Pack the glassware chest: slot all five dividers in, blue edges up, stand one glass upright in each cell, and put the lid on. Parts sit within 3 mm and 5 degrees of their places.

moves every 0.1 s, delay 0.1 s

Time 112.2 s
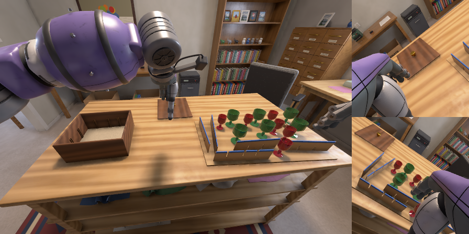C535 R583546293500600500498500600096t515488623i521606624m504606625r487607622e621515206 L495555344500600500502500400096t515512623i521394624m504394625r487393622e425519295 E498535

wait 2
Li501500500r500511501
Li502500500m501500500r500542494
Lm502500500r502564467
Li502500500r503552448
Lr503524455
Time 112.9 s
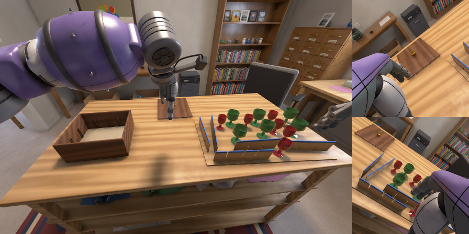C535 R583546293500600500498500600096t515488623i521606624m504606625r487607622e621515206 L495555344500600500502500400096t515512623i523395624m505394625r488449604e425519295 E498535

Lr501503475
Lr500500492
Li500502501r500500496
L505502499500500499500t500494501i500509501m500506500
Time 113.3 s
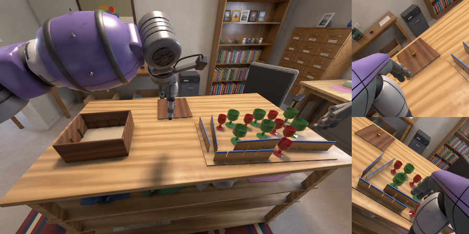C535 R583546293500600500498500600096t515488623i521606624m504606625r487607622e621515206 L495555344500600500502500400096t515512623i524395624m506394625r490460567e425519295 E498535

L514506498500500497500t500489501i500514501m500512500
L527512496501500495500t500489501i500512500m500512500
L540517495502500493500t500487500i500510499m500512500
L552522493502499490500t500487500i500511500m500512500e530514510
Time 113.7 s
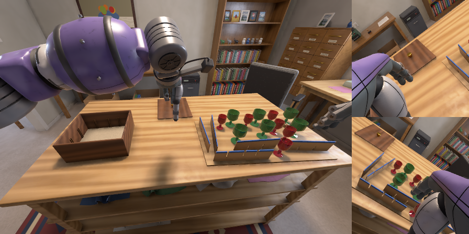C535 R583546293500600500498500600096t515488623i521606624m504606625r487607622e621515206 L503558343505600501502501400079t515501624i524409625m506406625r490460566e430522297 E498535

L560526492502499488500t500487500i500512500m500512500e535519510
L563528491502499488500t500487500i500513500m501512500e540522509
L563528492502499488500t500489500i500512500m501512500e542523506
L564528491502499487500t500490500i500512500m500512500e543523503
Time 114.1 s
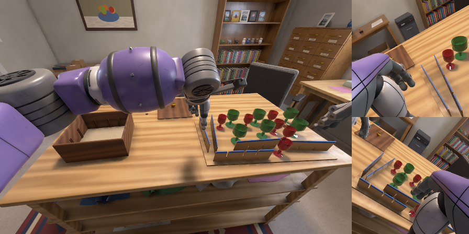C535 R583546293500600500498500600096t515488623i521606624m504606625r487607622e621515206 L525567340519598503503503400052t515487624i524422625m506419625r490460566e442528300 E498535

L564527491503500487500t500491500i500512500m500512500e542524499
L559527492503499488500t500491500i500508500m500512500e541526496
L553524493502499489500t500490500i500505500m500505500e539523494
L539521495501499492500t500491500i500503500m500506500e528518494
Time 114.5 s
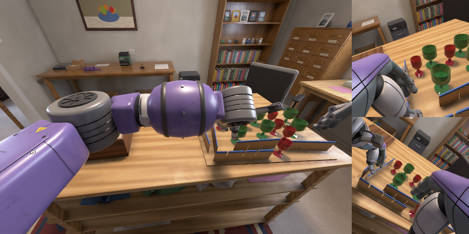C535 R583546294500600500498500600096t515488623i521606624m504606625r487607622e621516206 L555580336538592506506505400023t515474624i524437625m507435626r490460566e464540299 E498535

L523518497501500495500t500496499i499504499m500503499
L509512499t501486495i498510497m499510496r500499498
L502506500501500499500t500498499i500502499m500502499r500499500
Lt501490497i500504499m500504498r500500499
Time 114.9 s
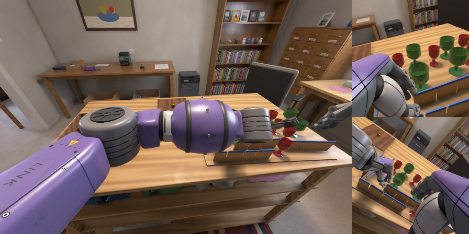C535 R583546293500600500498500600096t515488623i521606624m504606625r487607622e621515206 L564586335543590507506505400004t516463622i523444624m506443623r490460565e469544298 E498535

L500500500t502486495i499505498m500506498r500500497
Lt500506502i500496502m500497502r500500501
Lt500502501i500499501m500500501r499500500 E501509
Lt500494498i500504499m500502499r500500498 E503528
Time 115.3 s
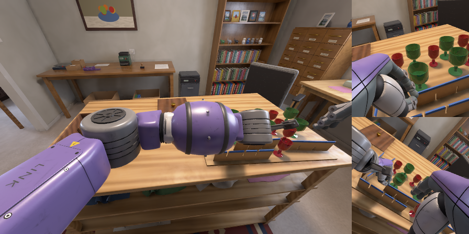C535 R583546293500600500498500600096t515488623i521606624m504606625r487607622e621515206 L564586335543590508506506400001t516459622i523443624m506444624r490459564e469544298 E498536

Lt501483493i499509496m499508496r500500497 E506547
Lt501486494r500500497 E506552
Lt501490496i499505498r500500497 E505538
Lm500503499
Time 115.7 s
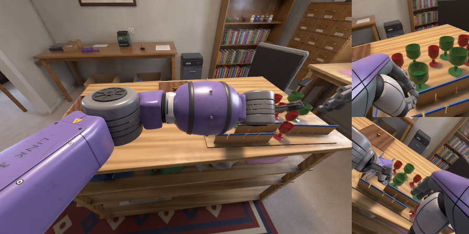C545 R584543293500600500500500600096t515488623i521606624m504606625r487607622e621512205 L566583335543590507504506400000t516454620i523446623m505447622r490459561e471541300 E500545

Lr500499497
Li499505498r500499497
Lt501492496
Lr500499498
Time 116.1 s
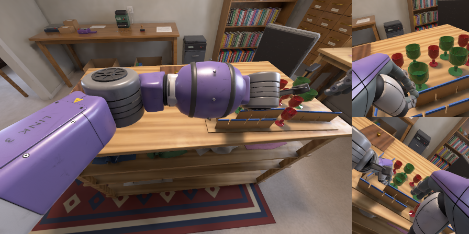C548 R584542293500600500501500600096t515488623i521606624m504606625r487607622e620511205 L567582336544590507503506400000t516453620i523446624m505447622r490458558e471540301 E500548

Li499504498
L500502500t499515504i501493502m501492503r500501506
L500508500
L500515500t499513504
L500522500m500498501r500501505
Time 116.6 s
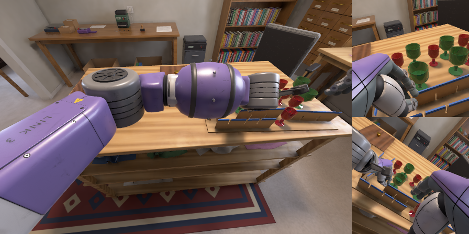C548 R584542293500600500501500600096t515488623i521606624m504606625r487607622e620511205 L567584336543590507503506400010t515465623i524440625m506441625r490459562e471542301 E500548

L500525501
L500525500
L499522500t500499500i500501500e500520495
L499517500
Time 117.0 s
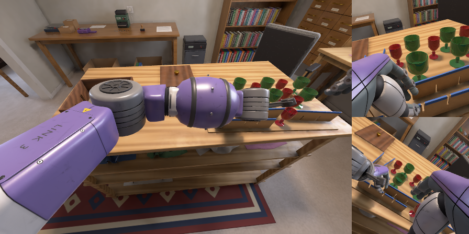C548 R584542293500600500501500600096t515488623i521606624m504606625r487607622e620511205 L567594336543590507503506400013t515468624i524439626m506440625r490460566e471549299 E500548

L499513501
L500507500
hold
hold
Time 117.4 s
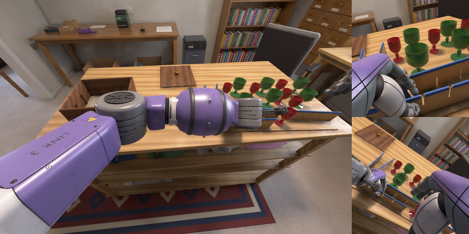C548 R584542293500600500501500600096t515488623i521606624m504606625r487607622e620511205 L567599336544590507503506400012t515467624i524440626m506440625r490460566e471552298 E500548

hold
Lt500497500i500504500m500504500
Lt500496500i500506500m500505500
Lt500496500i500506500m500505500
Lt500496500i500506500m500505500
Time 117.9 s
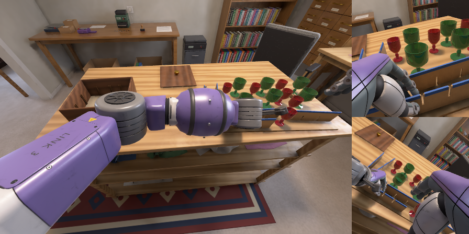C548 R584542293500600500501500600096t515488623i521606624m504606625r487607622e620511205 L567598336544590507503506400005t515464624i524444626m506444626r490460566e471552298 E500548

Lt500496500i500505500m500505500
Lt500496500
Lt501496499i499503499m500501499
Lt501492497i498504498m500503498r500500498
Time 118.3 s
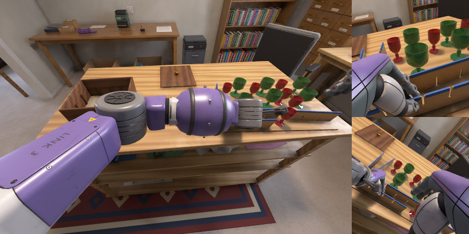C548 R584542293500600500501500600096t515488623i521606624m504606625r487607622e621511205 L567598336544590507503506400000t515463625i524447626m506447626r490460566e471552298 E500548

Lt501491496m500503497r500500497
Lt501490497i499506498m499506498
Lr500500497
Li499507498r500500497
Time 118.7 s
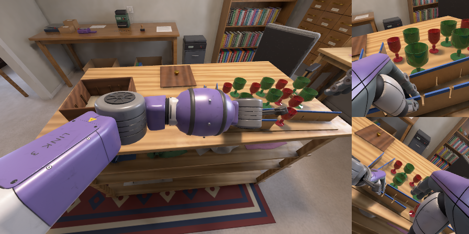C548 R584542293500600500501500600096t515488623i521606624m504606625r487607622e620511205 L567598336544590507503506400000t515461624i524448626m506447626r490460563e471552298 E500548

hold
Lr500502499
Li499504499m500504498
hold
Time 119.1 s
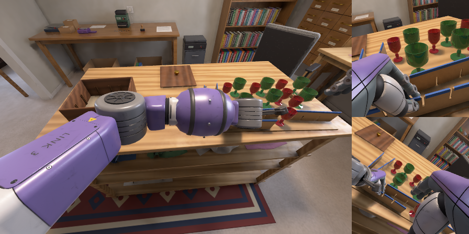C548 R584542293500600500501500600096t515488623i521606624m504606625r487607622e620511205 L567598336544590507503506400000t515462625i525449626m506448626r490462561e471552298 E500548

Lt501491497r500501501
Li498505498
hold
hold
hold
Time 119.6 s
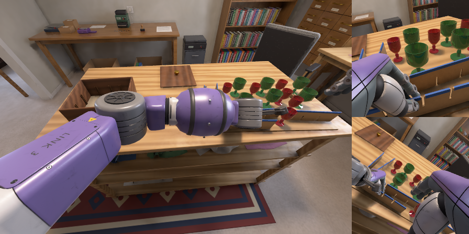C548 R584542293500600500501500600096t515488623i521606624m504606625r487607622e620511205 L567598336544590507503506400000t515462625i524448626m506448626r490463562e471552298 E500548

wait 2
L500491500
L500480500
L500465501
L500455500e499475506
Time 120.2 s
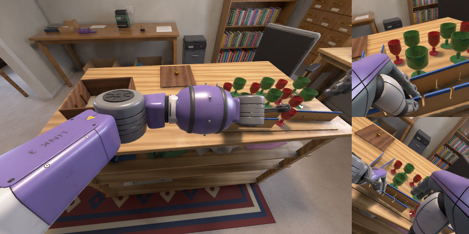C548 R584542293500600500501500600096t515488623i521606624m504606625r487607622e620511205 L567593336544590507504506400000t515462625i524449626m506448626r490463562e471548299 E500548

L501446500e500466507
L498445500e498458507
L484453502
L467466506500501500500
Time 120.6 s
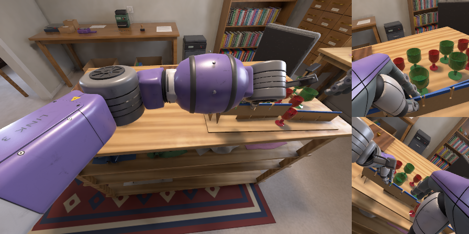C548 R584542293500600500501500600096t515488623i521606624m504606625r487607622e620511205 L566571336544590507503506400000t515462625i524449626m506448626r490463562e468533302 E500548

L452481509
L445494510499502500500
L441500511499502500500
L441501510500502500500e440505495
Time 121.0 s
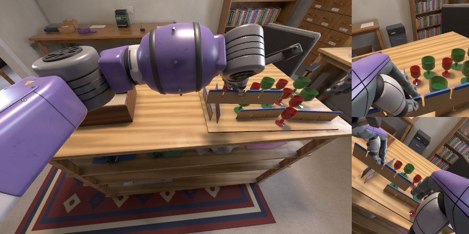C548 R584541293500600500501500600096t515488623i521606624m504606625r487607622e620511205 L546564339544590506502506400000t515462625i524449626m506448626r490463562e447534304 E500548

L441501510500502500500e442501491
L440501510500502500500e444500487
L441501510499502501500
L440500510499502501500
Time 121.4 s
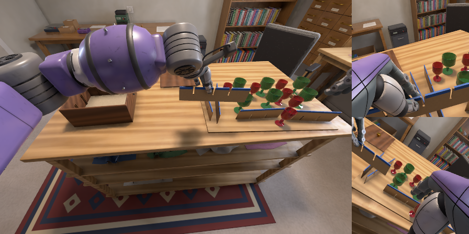C548 R584542293500600500501500600096t515488623i521606624m504606625r487607622e620511205 L521565344544590505499506400000t515462625i524449626m506448626r490463562e423535299 E500548

L442500510500502500500
L442501510500502500500e455499474
L442500510500502500500e458496472
L442500510e463498471
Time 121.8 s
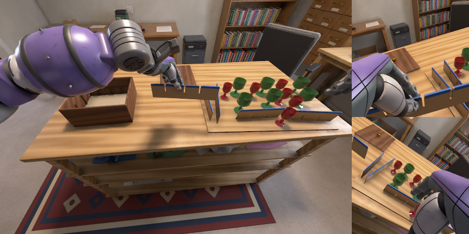C548 R584542293500600500501500600096t515488623i521606624m504606625r487607622e621511205 L496565348544590503496506400000t515462625i524449626m506448626r490463562e404535289 E500548

L440500511500502500500e465499469
L441501510e471498471
L441501510499502500500e474499471
L442500510e478498473
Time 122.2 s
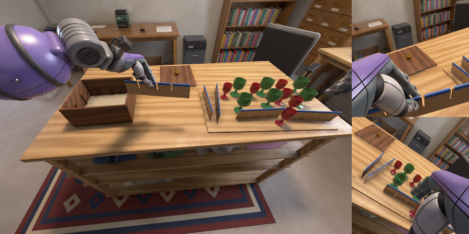C548 R584542293500600500501500600096t515488623i521606624m504606625r487607622e621511205 L472565352544590502494506400000t515462625i524449626m506448626r490463562e391534276 E500548

L441500510500502500500e482498476
L441501510e485499479
L442501510500502501500e489500483
L441501510500502501500e492501487
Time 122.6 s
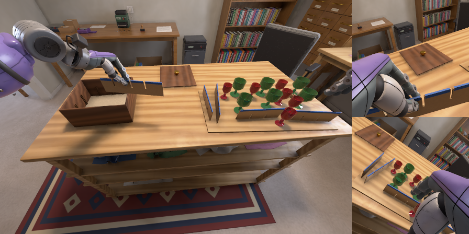C548 R584542293500600500501500600096t515488623i521606624m504606625r487607622e620511205 L447565357544590501491505401000t515462624i524449626m506448626r490463562e384534267 E500548

L442500510500502500500e495500491
L441501510500502500500
L446501510
L452504508500501501500
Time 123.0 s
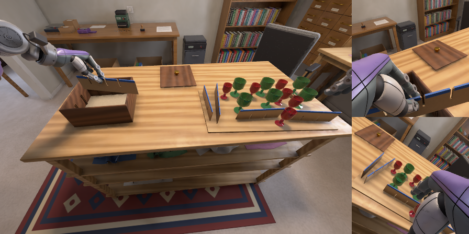C548 R584542294500600500501500600096t515488623i521606624m504606625r487607622e621511205 L423566361544590500488505401000t515462624i524449626m506448626r490463562e383535265 E500548

L468508505500501501500
L484513503
L495510501
hold
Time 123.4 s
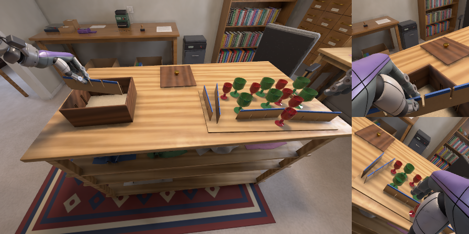C548 R584542293500600500501500600096t515488623i521606624m504606625r487607622e620511205 L411569363544590499487505401000t515462624i524449626m506448626r490463562e384536266 E500548

L500500500
hold
L500501500
L500504500500498500500
L500508500500496499500
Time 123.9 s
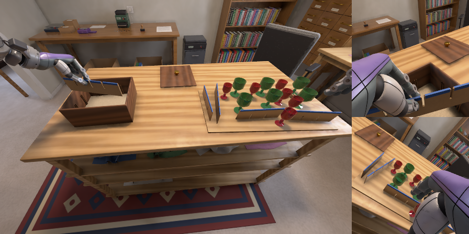C548 R584542293500600500501500600096t515488623i521606624m504606625r487607622e620511205 L411570363544590499488505401000t515462624i524449626m506448626r490463562e384537266 E500548

L500514500500496499500
L500518500500497500500
L500518499500494500500
L500515498500490500500
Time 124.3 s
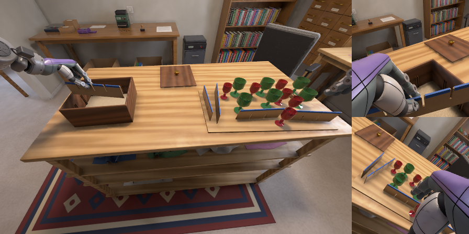C548 R584542293500600500501500600096t515488623i521606624m504606625r487607622e621511205 L411576363544590502493505400000t515462624i524449626m506448626r490463562e383539264 E500548

L500511497500488500500
L500509497500487500500
L500508497500488500500
L500506498501491500500
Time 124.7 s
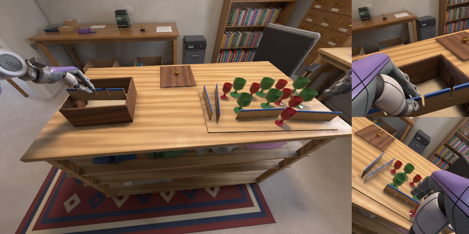C548 R584542293500600500501500600096t515488623i521606624m504606625r487607622e620511205 L411581362543590510511505401000t515462624i524449626m506448626r490463562e380538259 E500548

L500503498501495500500e497496495
L500501499500498500500
hold
hold
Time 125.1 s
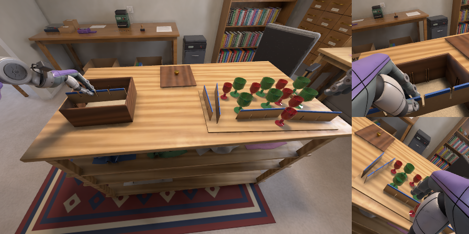C548 R584542293500600500501500600096t515488623i521606624m504606625r487607622e620511205 L411582362542590513517506402000t515462624i524449626m506448626r490463562e380537258 E500548

L500501501
L501503500
L501503500500499500500
L500502499500498500500
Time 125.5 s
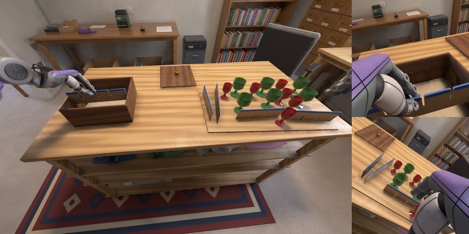C548 R584542293500600500501500600096t515488623i521606624m504606625r487607622e620511205 L411583362542590513517506402000t515462624i524449626m506448626r490463562e380537258 E500548

L499501500500499500500
L499501500500501500500
L499501501500503500500
L499501501500503500500
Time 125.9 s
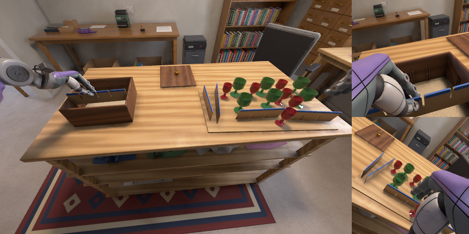C548 R584542293500600500501500600096t515488623i521606624m504606625r487607622e620511205 L411583362542590513518506402000t515462625i524449626m506448626r490463562e380538258 E500548

L500501500500501500500
L500501499500498500500
L501501499500497500500
L501501500500497500500
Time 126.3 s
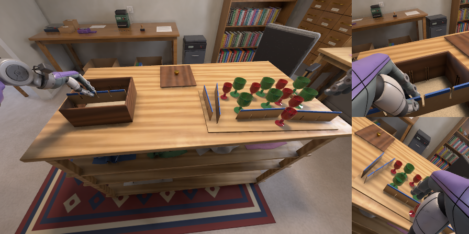C548 R584542293500600500501500600096t515488623i521606624m504606625r487607622e620511205 L411583362542590513518506402000t515462624i524449626m506448626r490463562e380538258 E500548

L501501500500499500500
L500501500500502500500
L500501500500503500500
L500501501500503500500
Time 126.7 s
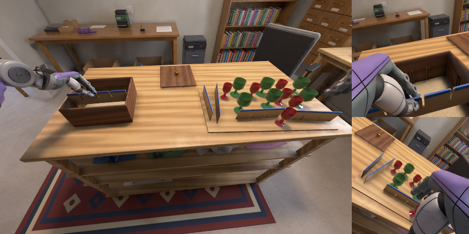C548 R584542293500600500501500600096t515488623i521606624m504606625r487607622e620511205 L411584362542590513517506402000t515462624i524449626m506448626r490463562e380538258 E500548

L500501500500501500500
L499501500500498500500
L499501499500497500500
L500501499500498500500
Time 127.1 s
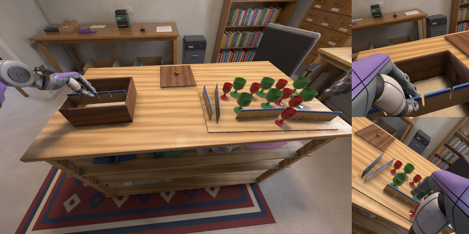C548 R584542293500600500501500600096t515488623i521606624m504606625r487607622e620511205 L411584362542590513518506402000t515462624i524449626m506448626r490463562e380538258 E500548

L500501500
L500501501500501500500
L500501501500503500500
hold
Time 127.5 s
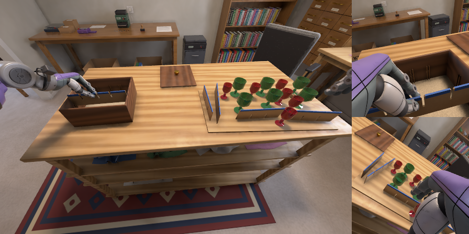C548 R584542293500600500501500600096t515488623i521606624m504606625r487607622e620511205 L411585362542590513518506402000t515462624i524449626m506448626r490463562e380538258 E500548

L501501500
L501501500500499500500
L501501499500497500500
hold
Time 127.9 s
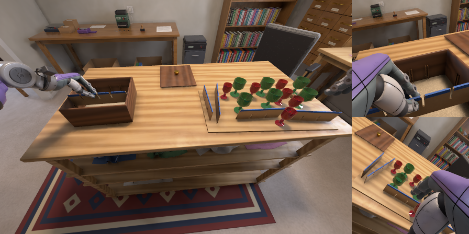C548 R584542293500600500501500600096t515488623i521606624m504606625r487607622e620511205 L411585362542590513517506402000t515462624i524449626m506448626r490463562e380538258 E500548

L500501500
L500501501500501501500
hold
L500500500
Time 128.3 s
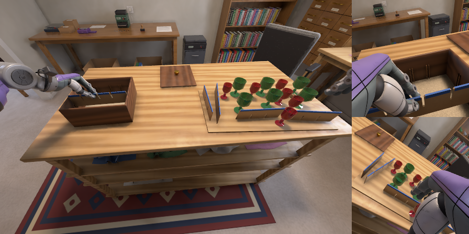C548 R584542293500600500501500600096t515488623i521606624m504606625r487607622e620511205 L411586362542590513518506402000t515462624i524449626m506448626r490463562e380538258 E500548

hold
hold
L500506500
L500512500
L500515500
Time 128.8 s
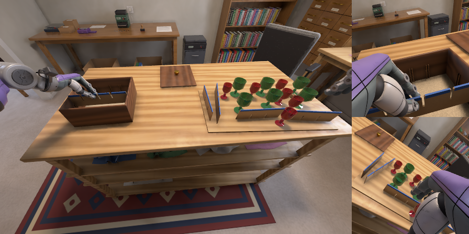C548 R584542293500600500501500600096t515488623i521606624m504606625r487607622e620511205 L411587362541590513518506402000t515462624i524449626m506448626r490463562e380539259 E500548

L500516500
L500517500
L500517500
L499515500
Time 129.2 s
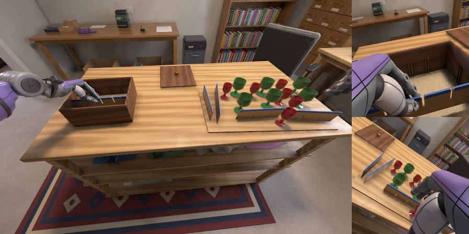C548 R584542293500600500501500600096t515488623i521606624m504606625r487607622e620511205 L411594362542590513518506402000t515462624i524449626m506448626r490463562e381541259 E500548

L500513500
L500508499
hold
L500500500
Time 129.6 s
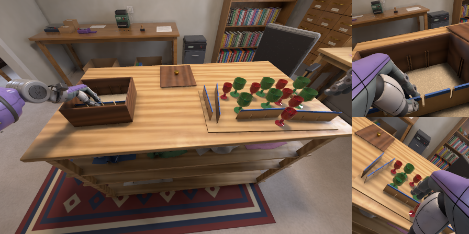C548 R584542293500600500501500600096t515488623i521606624m504606625r487607622e620511205 L411598362542590513518506402000t515462624i524449626m506448626r490463562e381543259 E500548

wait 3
Lt501495499i499502499m500502499
Lt500499500i500501500m500501500
Lt500501500i500499500m500499500
Lt500502500i500498500m500498500
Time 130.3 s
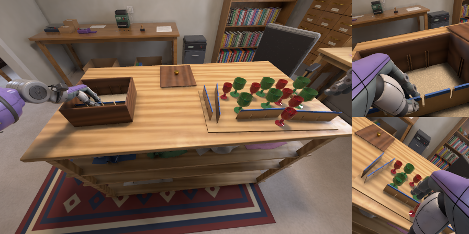C548 R584542293500600500501500600096t515488623i521606624m504606625r487607622e620511205 L411598362541590513518506402001t514463625i524447626m506447626r490463562e381543259 E500548

Lt500502500i500497500m500497500
Lt500502500i501493501m500497500
Lt501505500i501490499m500493500r500499502
Li501488498m500495499r500498503
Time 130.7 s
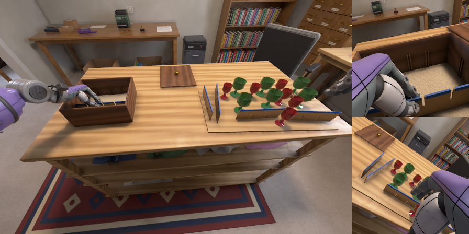C548 R584542293500600500501500600096t515488623i521606624m504606625r487607622e620511205 L411598362541590513518506402007t514466625i524445627m506443626r490462562e381543259 E500548

Lt501501499i500493498r500498503
Li500498500r500498502
Lr500499502
Lt500499500
